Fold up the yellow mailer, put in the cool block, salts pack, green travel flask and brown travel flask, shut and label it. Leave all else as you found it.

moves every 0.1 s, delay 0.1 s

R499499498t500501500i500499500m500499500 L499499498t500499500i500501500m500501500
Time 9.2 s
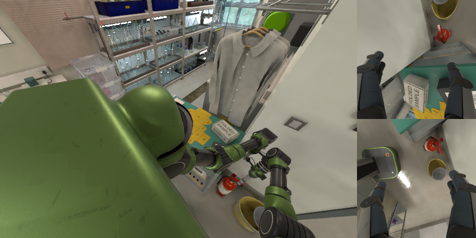C547 R606701307500600500591500541126t500425646i512574647m488574647e574624245 L633701349544588519420548464126t500575645i512426647m488426647e543638309 E566547

R510505494506497497500t500509500i500491500m500491500 L495501498501506499500t500491500i500509500m500509500
R528513489515492493500t500512500i500488500m500488500 L489505497501514497500t500488500i500512500m500512500
R541519485522488489500t500511500i500489500m500489500 L483508493501521497500t500489500i500511500m500511500
R545518486524485486500t500510499i500490499m500490499 L481509487501525497500t500489500i500511500m500511500
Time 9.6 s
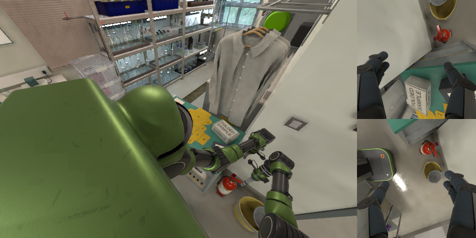C547 R612705305504599511589491546111t500435646i512563647m488563647e574628241 L631703349547587515418550473112t500565646i512436647m488436647e541640308 E566547

R541516483523482485500t500511500i500489500m500489500 L480509481501526498500t500489500i500511500m500511500
R535514477519479486500t500511500i500489500m500489500 L478509478501526499500t500489500i500511500m500511500
R526512467515475487500t500512500i500488500m500488500 L477509476501526499500t500489500i500511500m500511500
R518510458512472488500t500511500i500489500m500489500 L476508475501526499500t500489500i500511500m500511500
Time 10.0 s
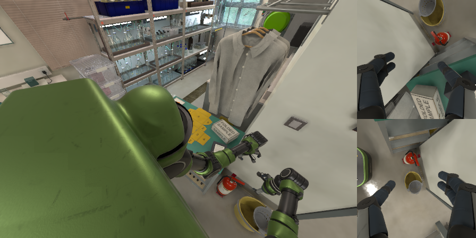C547 R627710300515591539573464558086t500448646i512551647m488551647e573640228 L624706342552586500414552501086t500552646i512449647m488449647e533647306 E566547

R511507450508471488500t500511500i500489500m500489500 L474508474502526500500t500489500i500511500m500511500
R506503445506470488500t500511500i500488500m500488500 L472507474502526500500t500489500i500511500m500511500
R500501442504471489500t500512500i500488500m500488500 L470506474502526501500t500489500i500512500m500512500
R494500440502471490500t500512500i500488500m500488500 L469505475502526501500t500488500i500512500m500512500
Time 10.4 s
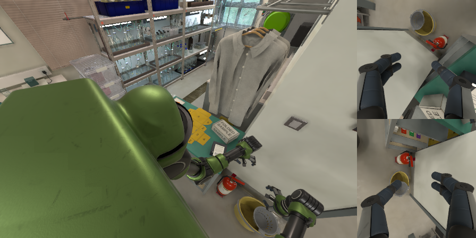C547 R631713283510584553541448575059t500462646i512537647m488537647e567650213 L615709333550586485419552529060t500539646i512462647m488462647e523653301 E566547

R489500439499472491500t500512500i500488500m500488500 L467505477502526501500t500488500i500512500m500512500
R486499439497473492500t500505499i500496499m500496499 L465504479502526502500t500495499i500504499m500504499
R482499439496475494500t500515496i500488497m500488497 L462503481502526502500t500486496i500511497m500511497
R478499440495476495500t500505499i500497499m500497499 L460502482502526503500t500496499i500503499m500503499
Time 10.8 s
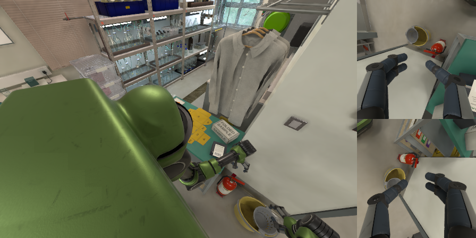C547 R628713261501584554508446584036t500473645i512526646m488526646e557657200 L603711325541587472432549555037t500527645i512473646m488473646e514658296 E566547

R475499440494478496500t500511497i500491498m500491498 L458502483502526503500t500489497i500509498m500509498
R473499441494479497500t500497501i500502501m500502501 L457501484502525504500t500503502i500500502m500500502
R471498442493480498500t500495502 L456500485502525504500t500496499i500503500m500503500
R470497444493481498500 L456499487502525505500t500505502i500497501m500497501
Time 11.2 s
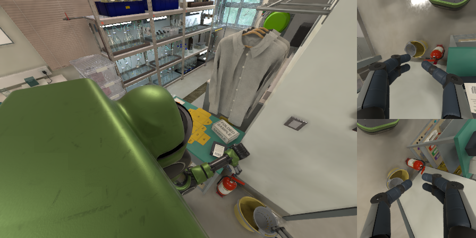C547 R619712240491587548482452586023t500481644i512520645m488520645e546661190 L588712319527589464451545575024t500520644i512479646m488479646e504661291 E566547

R475497456494485499500i500502501m500502501 L465499490502520504500
R485498475496491499500 L480499494501512502500
hold
L499500500
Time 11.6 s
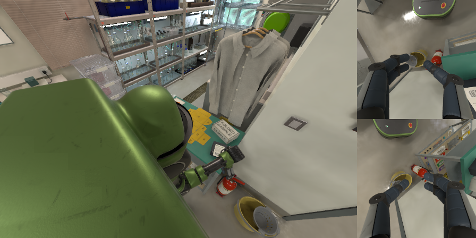C547 R612712226485590540467457584030t500476646i512523647m488523647e536663185 L577711316515591461467542585029t500523645i512477646m488477646e496662288 E566547

hold
hold
B501502501
B502508504
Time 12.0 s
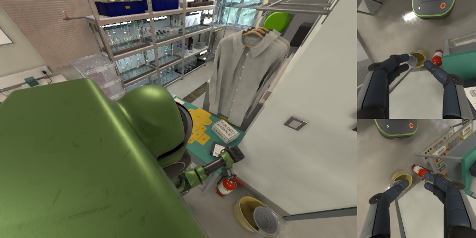C547 R612712226485591539467458584030t500476646i512523647m488523647e535663184 L577712316515591461467542585030t500524645i512477646m488477646e495662288 E566547

B505517508
B508526511
B510534515
B511542518
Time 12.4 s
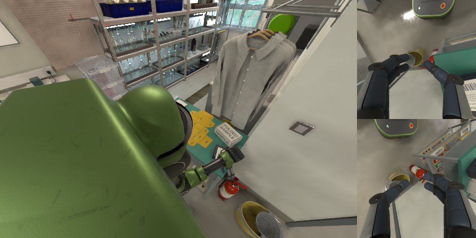C547 R612712227485590540467457584030t500476646i512523647m488523647e535663185 L577711318515591461467542585030t500524645i512477646m488477646e496662289 E566547

B513548521
B515553524
B516558526
B516562528
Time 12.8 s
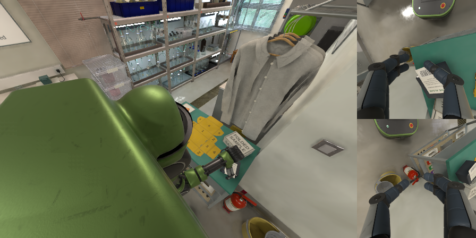C547 R612712226485591540467458584030t500476646i512523647m488523647e535663181 L577712316515591461467542585030t500524645i512477646m488477646e497662285 E566547

B517564529
B518565530
B518566529
B518566529
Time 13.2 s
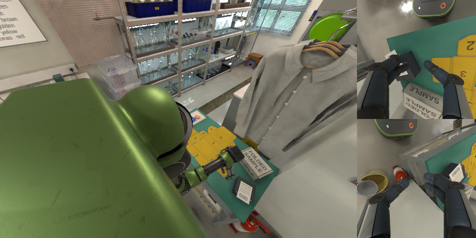C547 R612712226485591539467458584030t500476646i512523647m488523647e535663180 L577712316515591461467542585030t500524645i512477646m488477646e497662284 E566547

B517564528
B516560527
B515556526
B514551524
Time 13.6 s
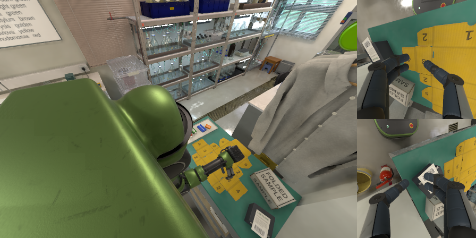C547 R611712225485591539467458585030t500476646i512523647m488523647e535663180 L577712316515591460467542584030t500524645i512477646m488477646e496662283 E566547

B513545520
B511538517
B509531514
B507523510
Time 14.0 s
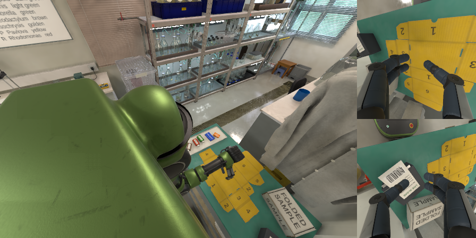C547 R612712225485591539467458585030t500476646i512523647m488523647e535663181 L577712315515591460467543584030t500524645i512477646m488477646e496662284 E566547

B504515506
hold
B500501501
B501501501
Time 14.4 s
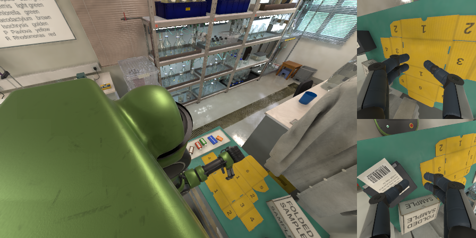C547 R612712225485591539467458585030t500476646i512523647m488523647e535663183 L577712315515591460468543584030t500524645i512477646m488477646e496662286 E566547

hold
B501503501
B501504502
B502506502
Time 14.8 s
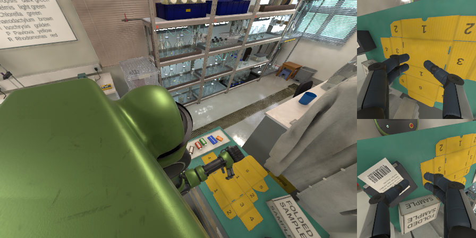C547 R612712226485591540467458584030t500476646i512523647m488523647e535663185 L577712317515591461467542585030t500524645i512477646m488477646e495662288 E566547

B502506503
B502506503
B502507503
B502508503
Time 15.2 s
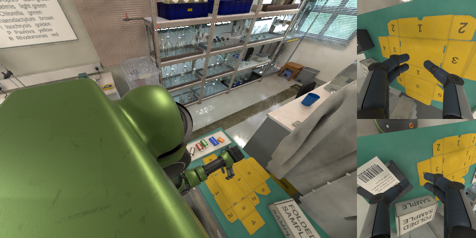C547 R612712226485591539467458584030t500476646i512523647m488523647e535663184 L577712316515591461467542585030t500524645i512477646m488477646e496662287 E566547

B502508504
B502508504
B503509504
B503510504
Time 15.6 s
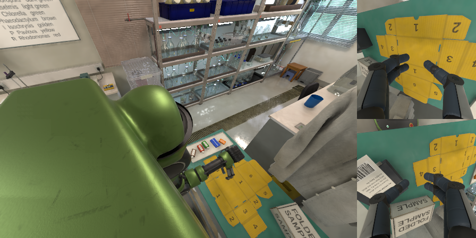C547 R612712226485591539467458584030t500476646i512523647m488523647e535663184 L577712316515591461467542585030t500524645i512477646m488477646e496662287 E566547

B503510504
B503510504
B503510505
B503510505
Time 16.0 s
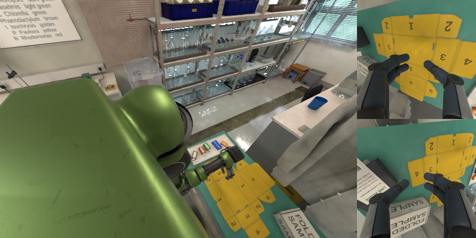C547 R612712226485591539467458584030t500476646i512523647m488523647e535663184 L577712316515591461467542585030t500524645i512477646m488477646e496662287 E566547

B503510505
B503510504
B503510504
B503510505
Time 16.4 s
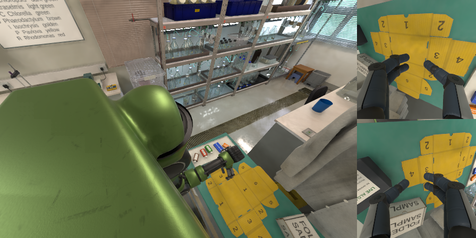C547 R612712226485591539467458584030t500476646i512523647m488523647e535663184 L577712316515591461467542585030t500524645i512477646m488477646e496662287 E566547

B503510505
B502509504
B502508503
B502508504
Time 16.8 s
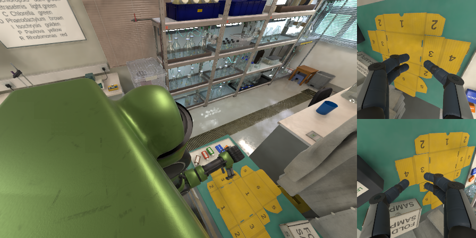C547 R612712226485591539467458584030t500476646i512523647m488523647e535663184 L577712316515591461467542585030t500524645i512477646m488477646e496662287 E566547

B503508504
B502507503
B502506502
B502505502
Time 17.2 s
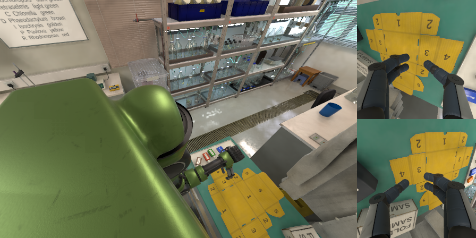C547 R612712226485591539467458584030t500476646i512523647m488523647e535663184 L577712316515591461467542585030t500524645i512477646m488477646e496662287 E566547

B501505502
B501504502
B501503502
hold
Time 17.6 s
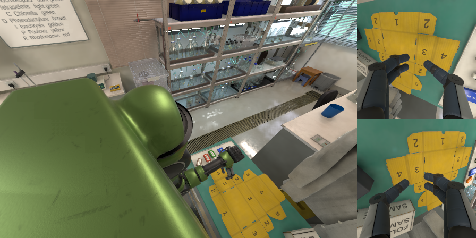C547 R612712226485591539467458584030t500476646i512523647m488523647e535663184 L577712316515591461467542585030t500524645i512477646m488477646e496662288 E566547

B500501500
hold
hold
hold
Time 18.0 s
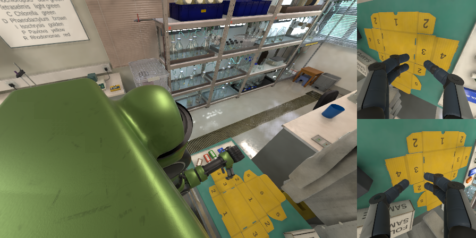C547 R612712226485591539467458584030t500476646i512523647m488523647e535663185 L577712316515591461467542585030t500524645i512477646m488477646e496662288 E566547

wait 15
E495501
E477506
E448513
E414521
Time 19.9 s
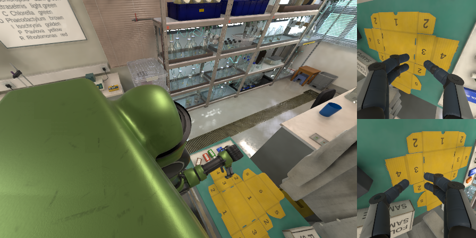C548 R612712229484591539465458584030t500476646i512523647m488523647e537663186 L574712318516591461465542584030t500524645i512477646m488477646e494662288 E564547

E384528
E364533
E355535
E358534
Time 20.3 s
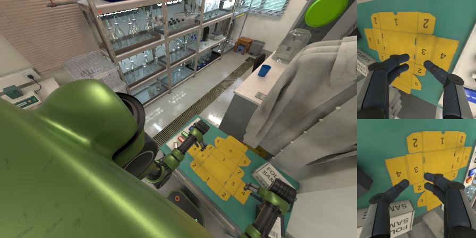C554 R601709278469591528433458561030t500476646i512523647m488523647e551660207 L529709344531591472433542561030t500524645i512477646m488477646e469660282 E539554

E374531
E401524
E437516
hold
